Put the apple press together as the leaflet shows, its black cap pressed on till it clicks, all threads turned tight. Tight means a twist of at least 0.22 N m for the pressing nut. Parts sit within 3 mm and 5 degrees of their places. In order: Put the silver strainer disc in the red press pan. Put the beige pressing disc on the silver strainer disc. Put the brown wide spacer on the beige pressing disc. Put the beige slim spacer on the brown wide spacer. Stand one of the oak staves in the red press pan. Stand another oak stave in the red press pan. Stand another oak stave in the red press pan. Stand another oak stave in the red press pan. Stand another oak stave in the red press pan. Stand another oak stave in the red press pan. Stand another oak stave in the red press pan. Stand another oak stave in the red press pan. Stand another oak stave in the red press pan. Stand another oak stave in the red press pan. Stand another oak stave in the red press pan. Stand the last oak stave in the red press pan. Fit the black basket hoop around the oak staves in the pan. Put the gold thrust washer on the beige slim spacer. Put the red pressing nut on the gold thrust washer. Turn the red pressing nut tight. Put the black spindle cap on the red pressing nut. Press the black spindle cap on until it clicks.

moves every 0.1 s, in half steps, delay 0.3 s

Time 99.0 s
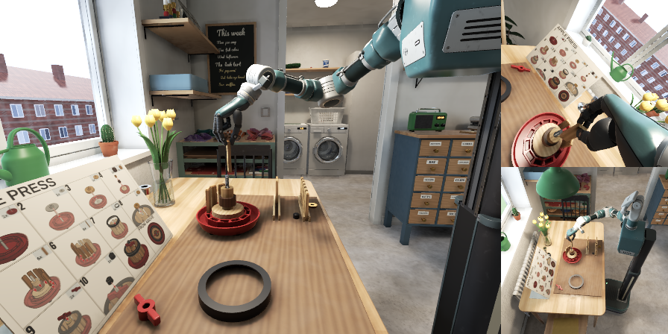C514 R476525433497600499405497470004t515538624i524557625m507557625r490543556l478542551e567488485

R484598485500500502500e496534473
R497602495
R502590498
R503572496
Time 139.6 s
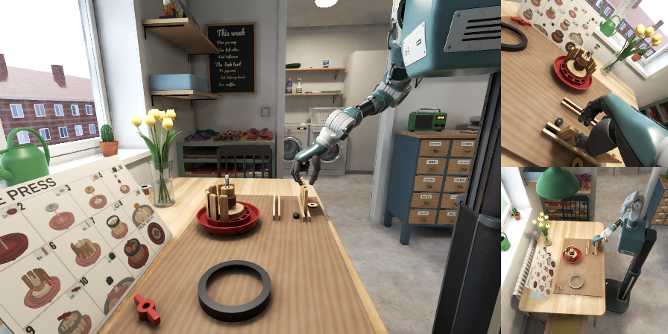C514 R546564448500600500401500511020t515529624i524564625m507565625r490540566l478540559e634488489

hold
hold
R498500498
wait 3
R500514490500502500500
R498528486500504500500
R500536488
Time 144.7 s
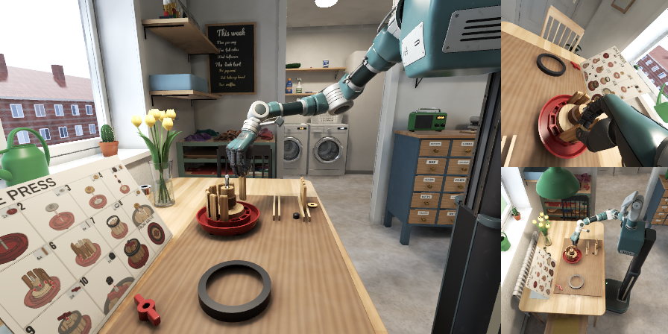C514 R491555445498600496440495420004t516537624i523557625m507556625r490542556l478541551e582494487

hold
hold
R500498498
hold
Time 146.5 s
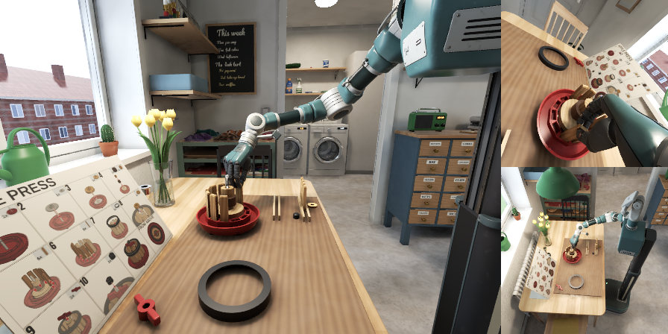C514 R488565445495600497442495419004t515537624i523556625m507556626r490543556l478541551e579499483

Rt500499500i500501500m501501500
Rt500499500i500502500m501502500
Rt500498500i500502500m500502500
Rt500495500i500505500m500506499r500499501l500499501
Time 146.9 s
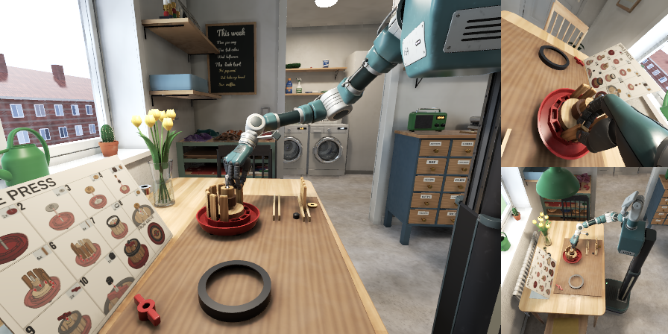C514 R488566446496600497442495418008t515535624i524558625m507558626r490543556l478541551e579499483

Rm499505499r500499502l501498503
Rt500497500r500498506l501498505
Rr500499504
R502494498t500499500i500501500m500501500r500499503
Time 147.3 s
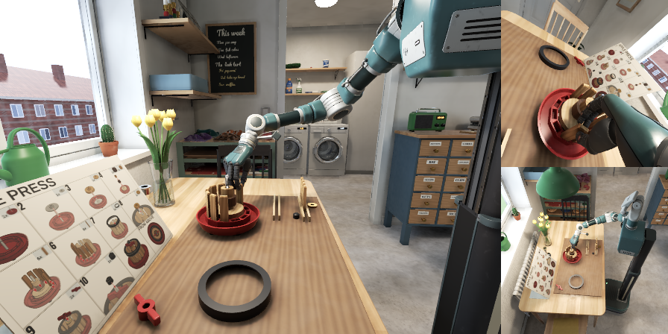C514 R488566445495600497442495419016t515531624i524562625m507562625r490542557l478541552e579499483

R502470498m500501500r500498503l500500502
R506448499500502500500r500498503
R520446501500510500500r500499503l500500502e522470528
R538460504500518498500l500500502
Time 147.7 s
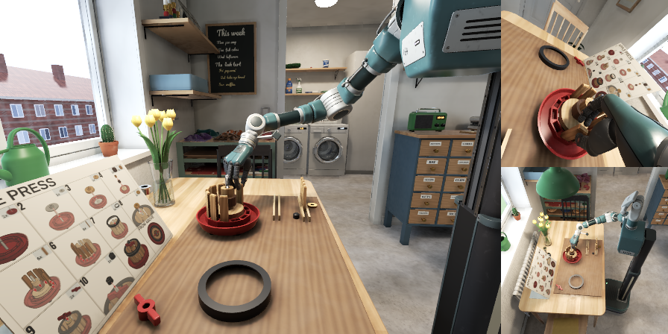C514 R489565446496600497442495419019t515530624i524563625m507564625r490541561l479539556e579499483

R554480507500528498500
R566496507500534498500r500501501l500500502
R571500510500536498500r500501501
R571502510498538498500r500501501
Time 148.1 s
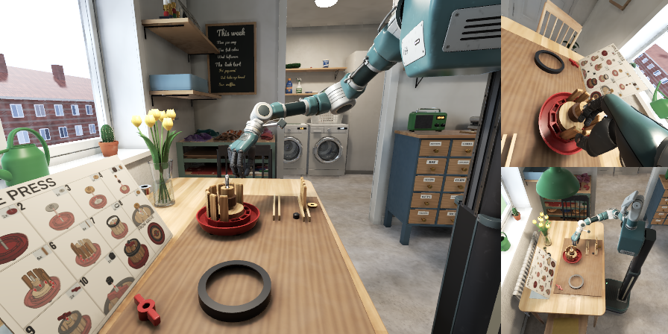C514 R494555447496600498435496425020t515529624i524564625m507565625r490539564l478539558e585494489

R571504510498538498500
R569504510498536498500r500500501
R570502508501536496500
R571502510501538496500
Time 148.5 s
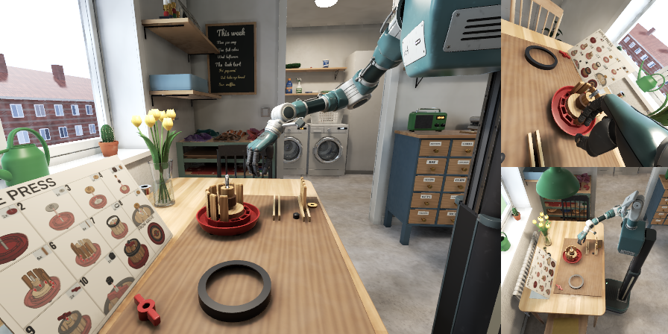C514 R509556449496600499416497445020t515529624i524564625m507565625r490540566l478539560e601489494

R571504510500538498500
R571504510500538498500
R569504510500538498500
R569504510500538498500
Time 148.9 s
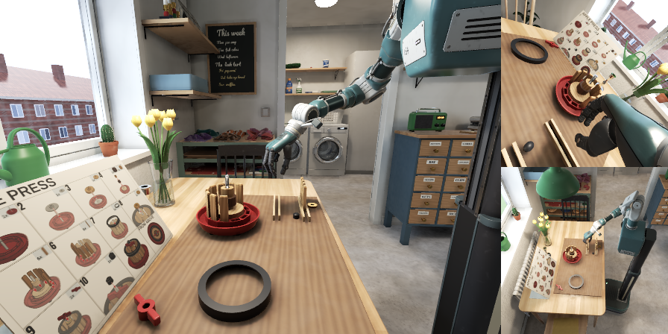C514 R526556452498600500404498473020t515529624i524564625m507565625r490540566l478539560e619482496

R565506509498536498500
R558512508498534498500
R539528507500522498500
R522540502500510498500
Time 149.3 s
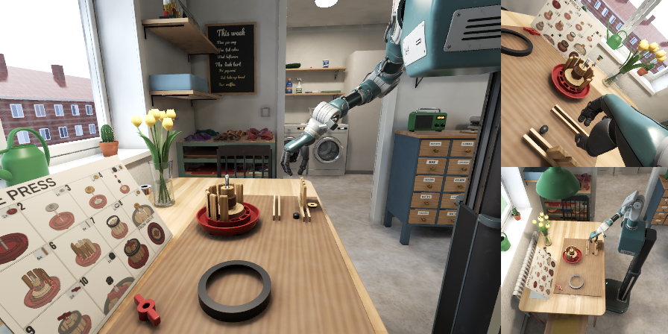C514 R540557455499600500400499500020t515529624i524564625m507565625r490540566l478539560e629476496

R508532499
hold
hold
R500500498
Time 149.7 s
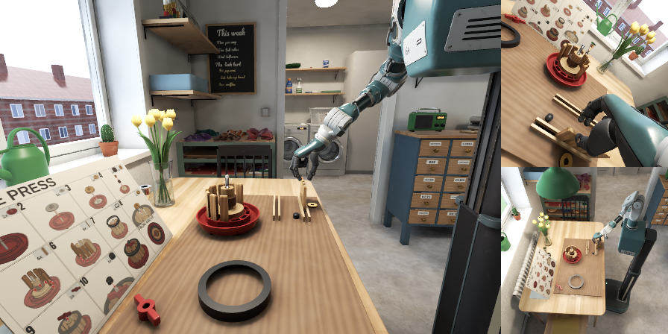C514 R546564456500600500401500511020t515529624i524564625m507565625r490540566l478539560e633478494

hold
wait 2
R499514492502502500500
R500528486
R502536488500502500500
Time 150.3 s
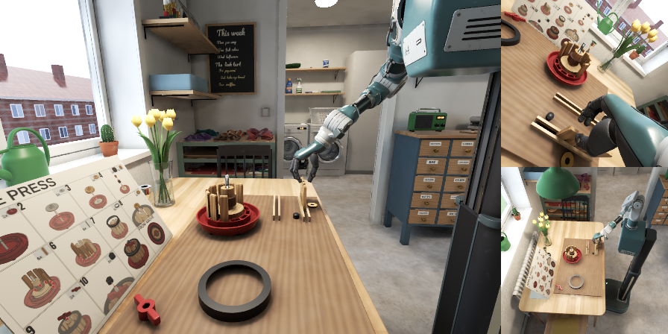C514 R546564456500600500401500511020t515529624i524564625m507565625r490540566l478539560e633479494

R501534494e499520492
R501522496
hold
hold
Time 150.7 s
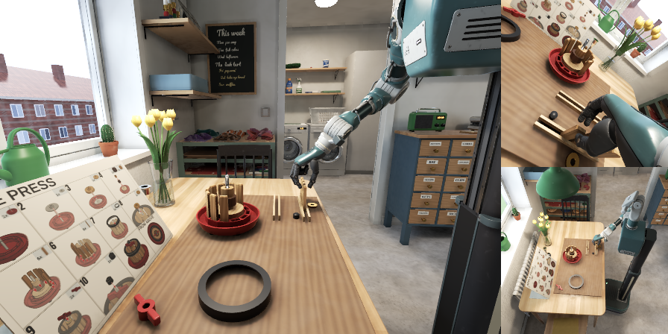C514 R546571454500600500401500512020t515529624i524564625m507565625r490540566l478539560e633485491

Rt500502500i500499500m500498500
Rt500504500i500496500m500495500
Rt500504500
Rt500504500i500496500m500495500
Rt500504500i500496500m500495500
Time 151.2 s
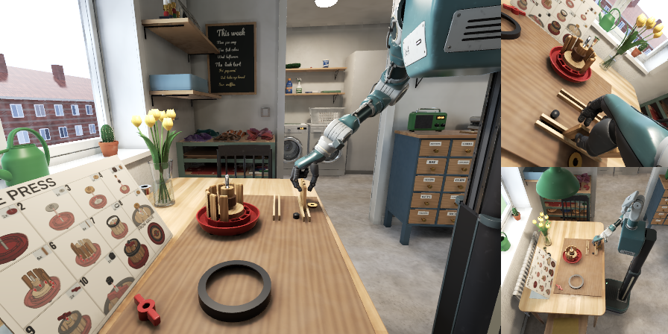C514 R546572454500600500401500512017t515531624i524563625m507563625r490540566l478539560e633486490

Rt500504500i500496500m500495500
Rt500504500i500496500m500495500
Rt500501500i500499500m500499500
Rt501511496i499496498m499495497r500500499l501500499
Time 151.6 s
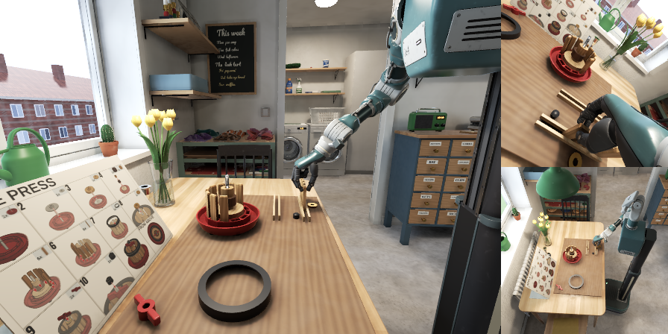C514 R546572454500600500401500512009t515534624i524558625m507558625r490540566l478539560e633486490

Rt502522491i498492496m499491494r500500497l501500497
R500496498t504529487i497488495m499487493
R500476498t503527488r500500497
R498452498t503526489i498487495r500500497l501500497
R492438497500498500500i498487495r500500497
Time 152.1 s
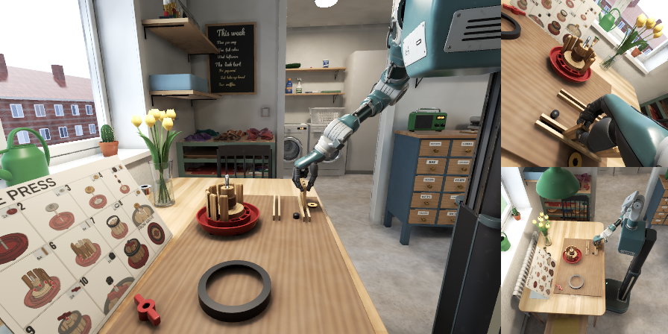C514 R546572454500600500401500512005t515537624i524557625m507556625r490540564l479539558e633486491

R479436492500494500500m497487493r500500497
R448456481500484502500i497488495r500500497l500500498
R420480470500476502500
R404490466500472502500r500501497l500500498
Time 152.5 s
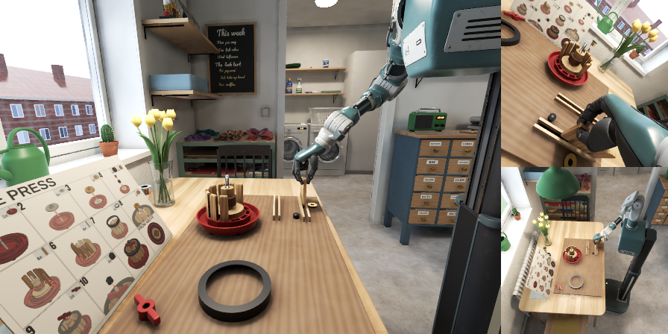C514 R545562454500600500401500511004t515537624i524556625m508556625r491540561l479539555e631479494

R402492467500470502500
R402492467499470504500
R404490468501470504500r499501499l500501499
R406490468501472504500
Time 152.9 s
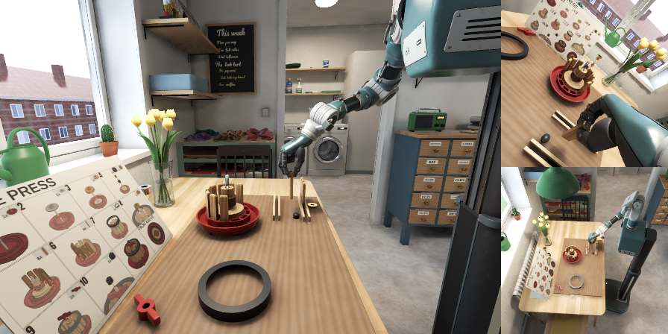C514 R528557448499600500400499494004t515537624i523557625m505556625r491540558l479539553e619490492

R408490468499472504500
R420492470499474504500r500502499l500501499
R437494477499480504500
R464496486500488502500
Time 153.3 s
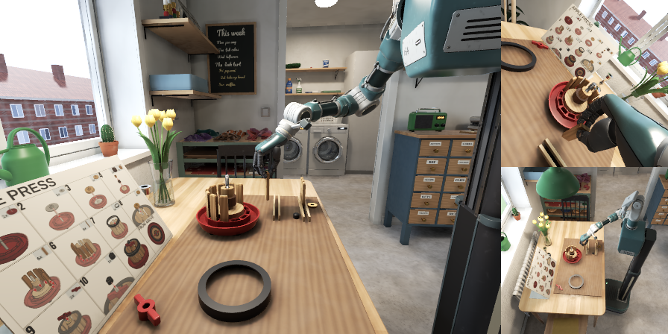C514 R509556443497600499403497475004t515537624i523557625m505556625r490541557l479540552e605497490

hold
R500498498
hold
hold
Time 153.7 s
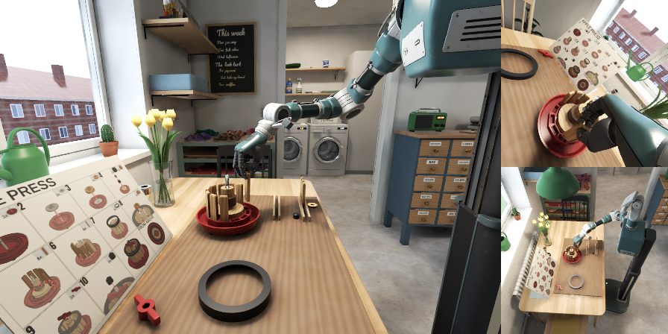C514 R495555438496600498408496460004t515537624i523557625m505556625r490543556l478541551e591499487

Rt502525489i498487495l500501500
hold
hold
hold
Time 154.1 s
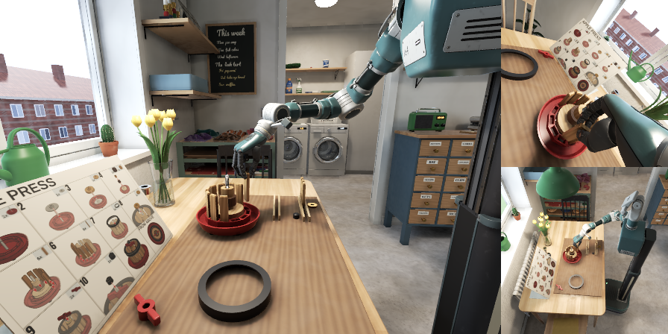C514 R495555438496600498408496460004t515537624i523557625m505556625r490543556l478541551e591499487

hold
hold
R503498496
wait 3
R498512500
R496524501500498498500
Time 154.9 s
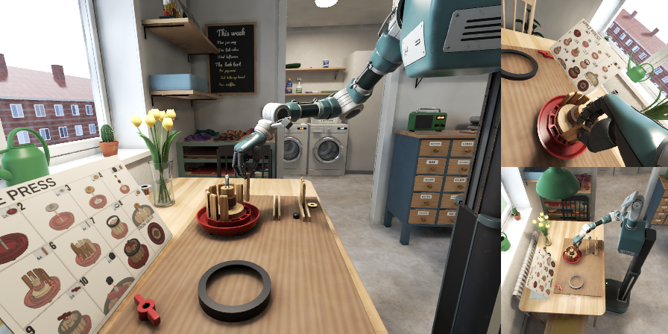C514 R495555438496600498408496460004t514537624i524556625m505556625r490543556l478542551e591499487

R496530501498496498500
R498526500
R500524498
R502524498
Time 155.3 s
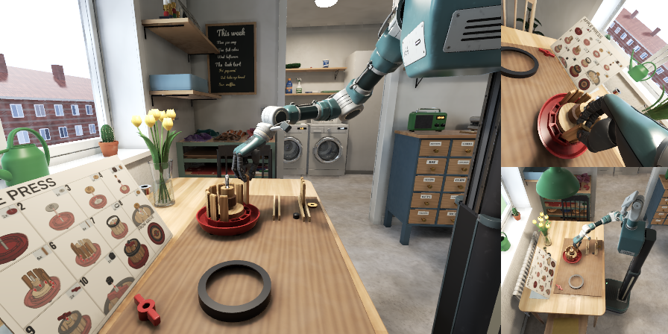C514 R494559439497600498409496459004t514537624i524556625m505556625r490543556l478542551e590500486

R502528498i497487494
R500528498
R501516496
R501504496
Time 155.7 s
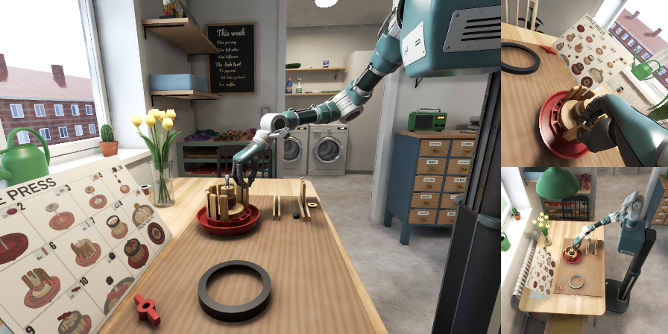C514 R494565439497600497409496459004t514537624i524556625m505556625r490543556l478542551e590502484

hold
hold
Rt501513495i498493497m501493497
Rt501500500i500499500m500499500
Rt500499500i500501500m500501500
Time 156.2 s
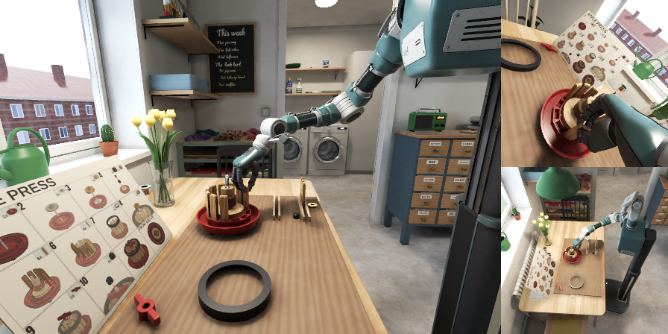C514 R494567439497600497409496459004t514537624i524556625m505556625r490543556l478542551e590503484

Rt500499500i500502500m499502500
Rt500499500i500503500m499503500
Rt500498500i500503500m499503500
Rt500496500i500504500m500504500
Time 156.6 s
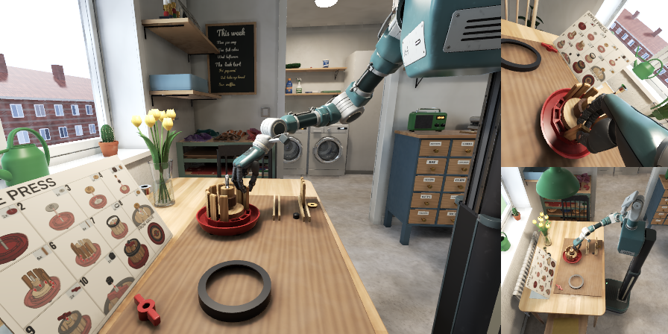C514 R494567439497600497409496459008t514534624i524557625m505558625r490543556l478542551e590503484

Rr500499502l500499502
Rt501498500m501502500r500499504
Ri500501500m502501500r500497505l501498506
R500484498t501499500i500502500m502502500r500499506l500499503
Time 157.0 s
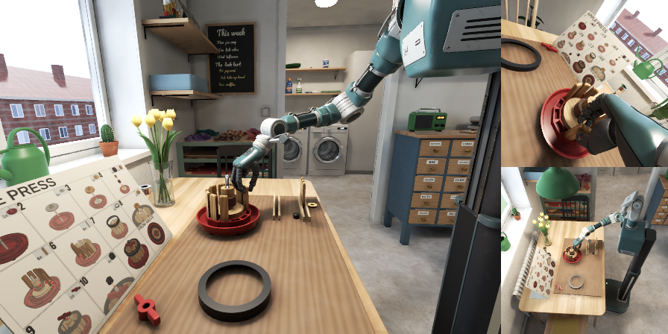C514 R494567439497600497409496459016t514531624i524561625m504562625r490543556l478542551e590503484

R502458498m501502500l501498504
R506432501r500500504l501499503
R514416502l501499503
R531426511500506498500r500500502
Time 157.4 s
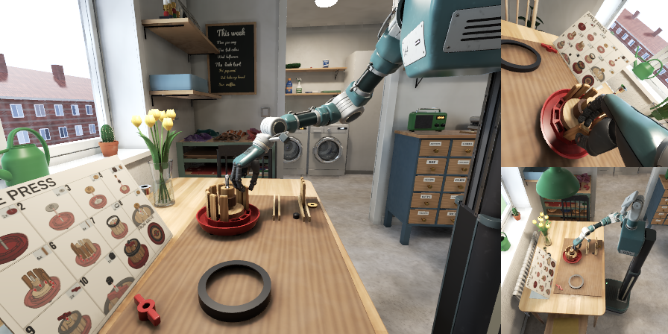C514 R494565439497600497409496459018t515530624i524563625m506563625r490540562l478540556e590502484

R555454523500516498500l500500501
R576488533500524498500l500500501
R583514536500526498500
R585528536500524498500e578462519
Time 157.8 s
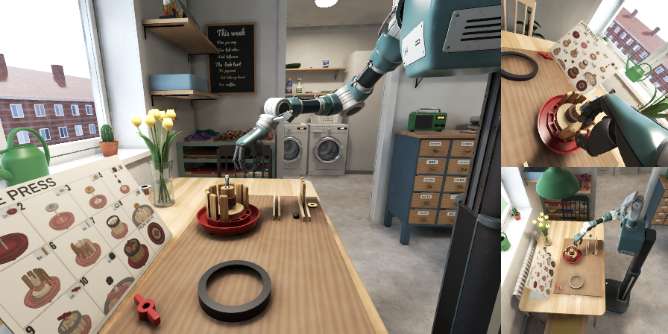C514 R499549441497600498408497462019t515530624i524564625m506564625r490540565l479539559e593496489

R585532536500524498500e574458516
R585532538502524498500e571456512
R585534538503524496500e565454509
R585532538501526496500e560450508
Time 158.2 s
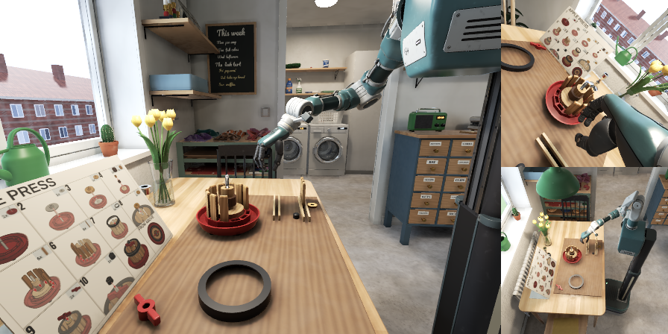C514 R519553451498600498402498482020t515530624i524564625m506564625r490541566l479539560e614487495

R585532538500526498500e554448507
R580530534500522498500e541448507
R568526530500520498500
R545516520502514498500
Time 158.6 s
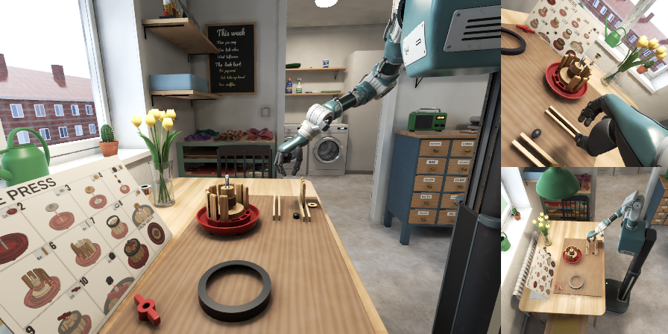C514 R535559458499600499400499498020t515530624i524564625m506564625r490541566l479539560e624480496

R521508508
R506502501500502500500
hold
hold
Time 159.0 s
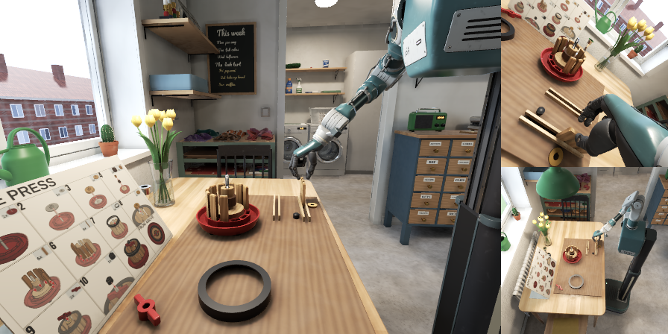C514 R547564464500600500401500510020t515530624i524564625m506564625r490541566l479539560e631471497

hold
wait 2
R500514490500502500500
R499528484
R500534488
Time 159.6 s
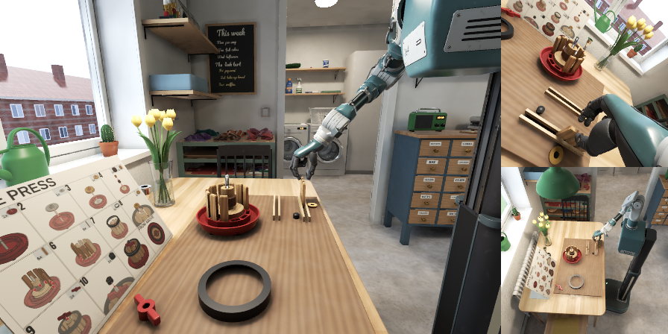C514 R547564465500600500401500511020t515530624i524564625m506564625r490541566l479539560e631470497

R501532496
R500522498
hold
hold
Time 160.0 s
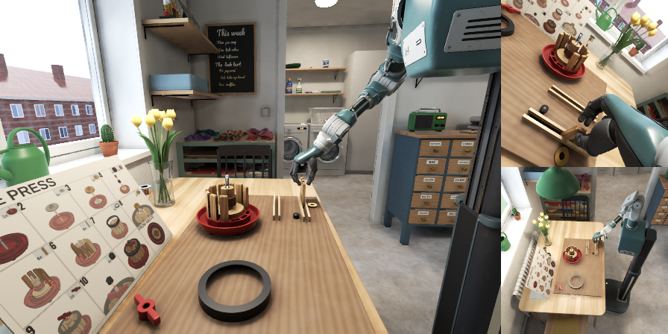C514 R547571463500600500401500511020t515530624i524564625m506564625r490541566l479539560e632478494

Rt500502500i500499500m500497500
Rt500504500i500497500m500495500
Rt500504500
Rt500504500i500497500m500495500
Rt500504500i500497500m500495500
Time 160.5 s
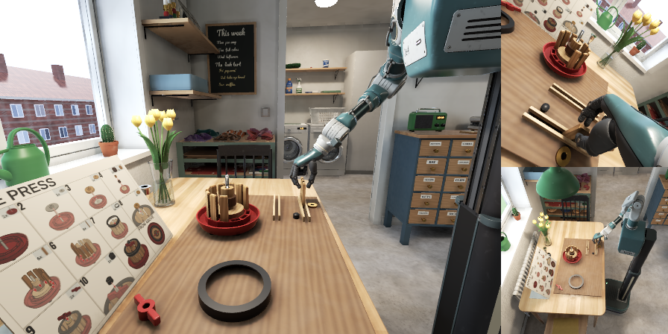C514 R547572463500600500401500511016t515531624i524563625m506562625r490541566l479539560e632479494

Rt500504500i500497500m500495500
Rt500499500i500497501m500497500
Ri500497501m500500499
Ri500496500
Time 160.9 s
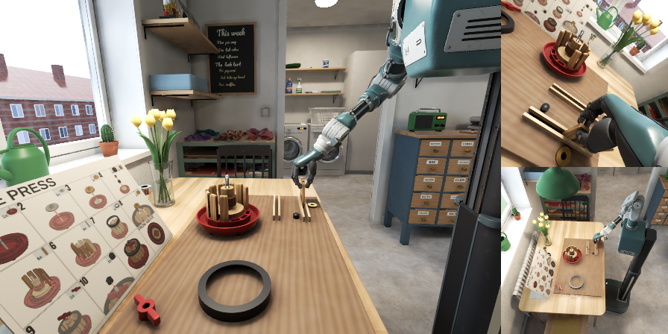C514 R547572463500600500401500511009t515535624i524560625m506557626r490541566l479539560e632479494

Ri500494500
Rt500502500i500496500
Rt501513496i499495497m500495498r500500499l500500499
Rt503523492i497491495m499490496r500500497l501500497
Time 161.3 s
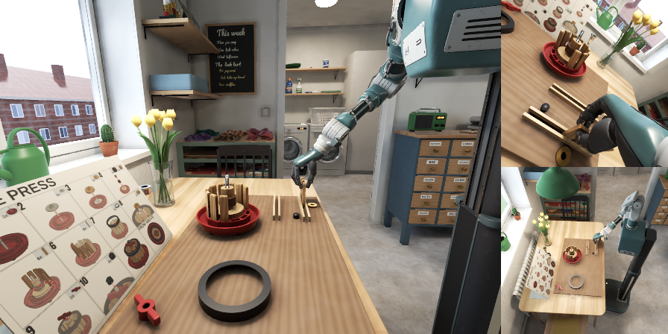C514 R547572463500600500401500511009t515533624i524556626m506557625r490541566l479539560e632479494

Rt504529488i497487494m499487494
R500494498i497487494r500500497
R500472498i497486494r500500497l501500497
R499448496
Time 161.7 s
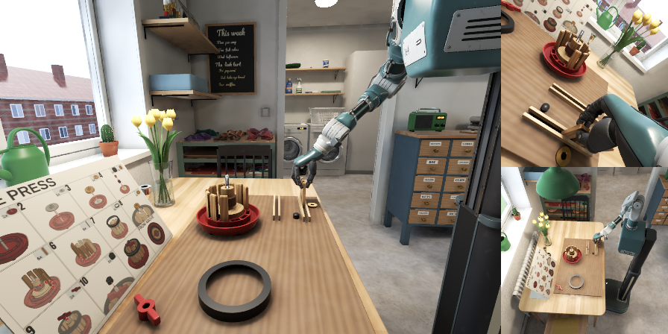C514 R547572463500600500401500511005t515536624i524555625m506556625r490541563l479539557e632479494

R486436488r500500497
R467438476r500500497l500500498
R440460460502500500500
R418482444502500502500
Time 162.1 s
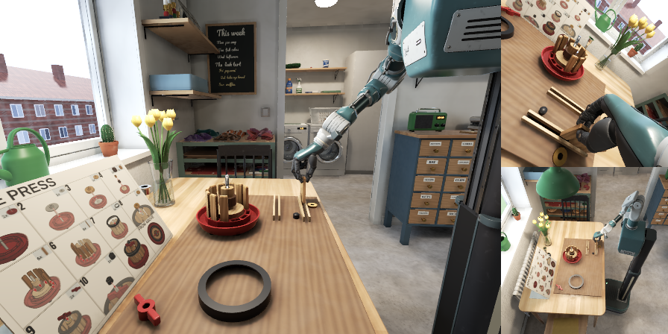C514 R546563462500600500401500512004t515536624i524555625m506556625r491540560l480539554e631473496

R407490436r499501498l500501499
R407490436500500502500
R407492438
R409492438501500504500m499487493r500501499l500501499
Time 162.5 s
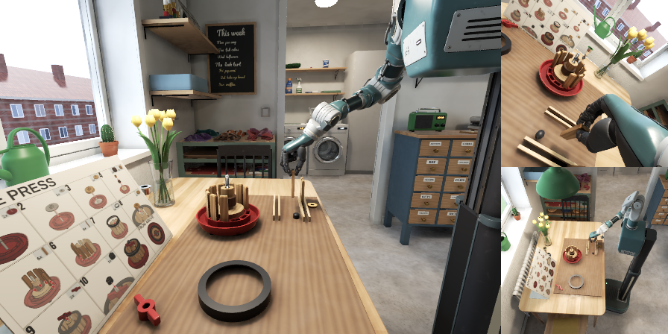C514 R533557453499600500401499512004t515536624i524555625m506556625r491540558l479539553e627484494

R409492438e413562453
R413492439
R422492444500500502500t503526488r500501499l500501499
R437492453499500504500
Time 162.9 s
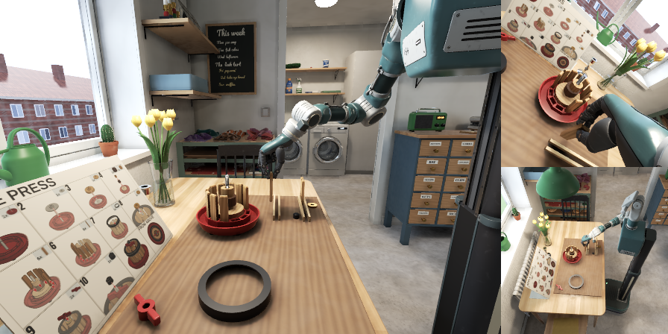C514 R510556439497600501401497512004t515536624i524555625m505555625r490542557l479541552e605508481

R464494474
R488498490
hold
hold
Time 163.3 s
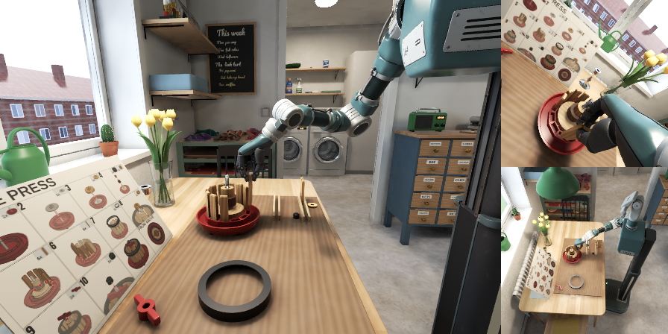C514 R496554430496600500401496512004t515536624i524555625m504555625r490542556l478542551e593514473

hold
R501500496
hold
hold
hold
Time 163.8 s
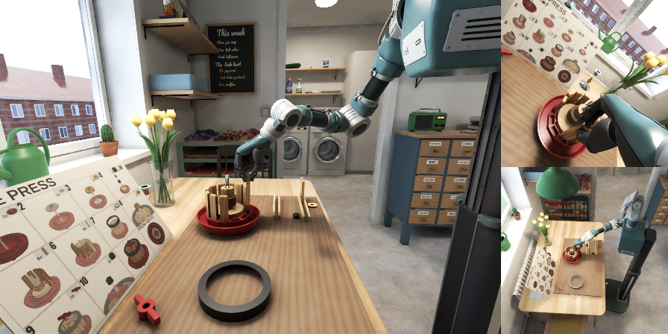C514 R496554429496600500401496512004t515536624i524555625m504555625r490542556l478542551e591514472

R500512502504498499500
R497524506506498499500
R495528503
R498528502504500501500
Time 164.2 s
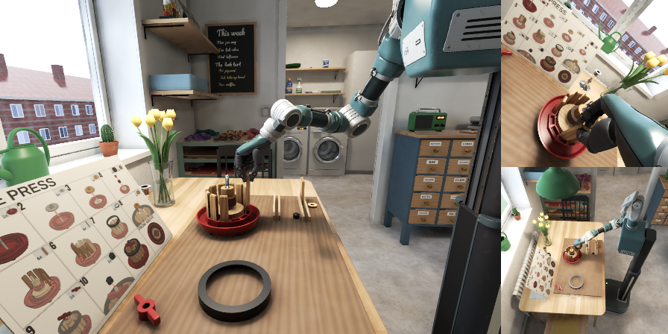C514 R496556430496600501401496511004t515536624i524555625m504555625r490542556l478542551e591514472

R500526500t502526489i497486494r500501500
R502526498
R500528498
R501528496
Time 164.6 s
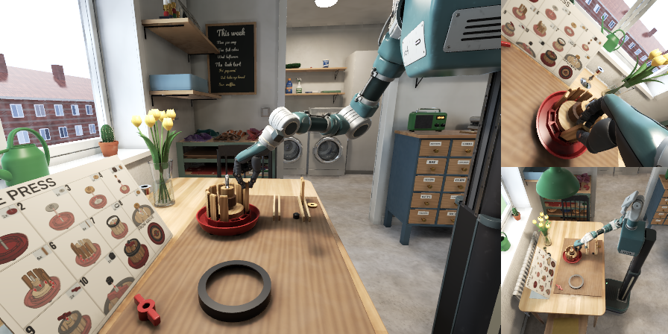C514 R495562431496600504401496511004t515536624i524555625m504555625r490542556l478542551e592516470

R500518498
hold
hold
R502502498500500498500t502520493i498489496m501490495
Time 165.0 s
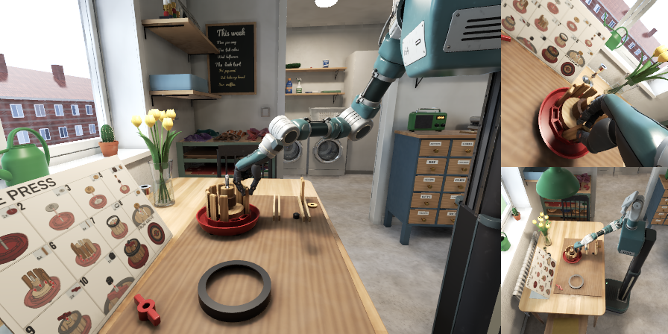C514 R495567431496600504401496511004t514536624i524555625m504555625r490543556l478542551e592517469

Rt500507498i499496499m501496499
Rt500499500i500501500m500501500
Rt500499500i500502500
Rt500499500i500502500m499502500
Rt500498500i500502500m499502500
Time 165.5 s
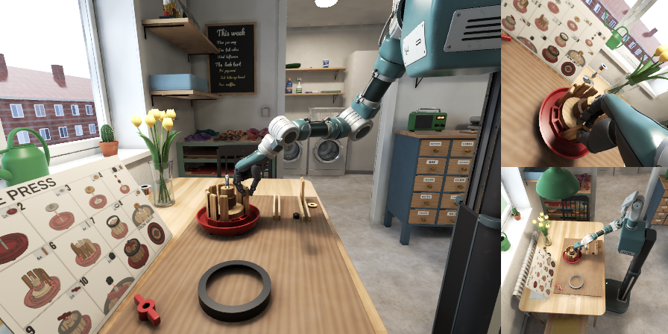C514 R495567431497600504401496511005t514535624i524555625m506555625r490543556l478542551e592517469

Rt500496500i500506500m499505500r500499501l500499501
Rt501496500m501505500r500500503
Rt501498500r500499504l500499504
Rr500497505l501499504
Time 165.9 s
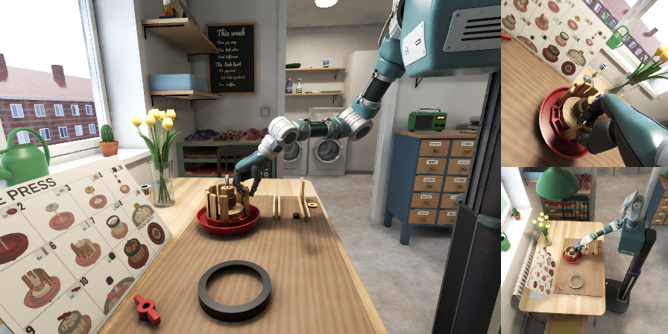C514 R495567431497600504401496511010t514533624i524558626m504558625r490543556l478542551e592517469

R502494498t500499500i500502500m501502500r500498506l501499506
R502468498r499500504
R502438500r500501503l500500503
R511416506r500500502l500500502e495474532
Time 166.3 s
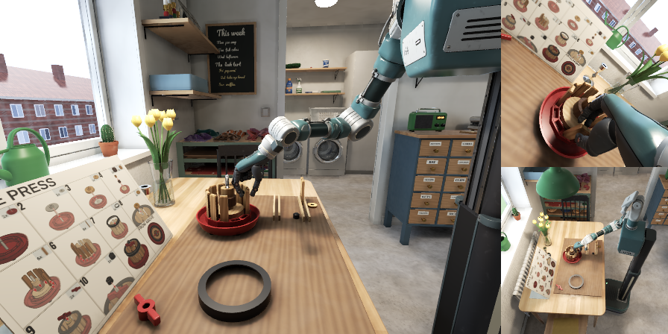C514 R495567431497600504401496511018t515530624i524563626m505563625r490542560l478540554e592517469

R526412516e505466541
R549442536
R572482553498500498500
R583512562
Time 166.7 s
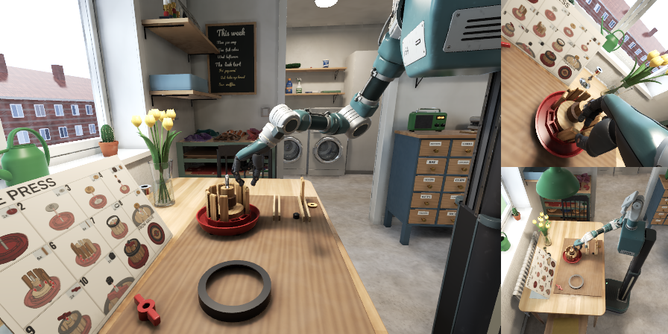C514 R496553432496600504401496511020t515529624i524564626m506564625r490541565l478539559e592512475

R583524562498500498500
R581530560498500498500
R581530560498500498500
R581530562498500498500
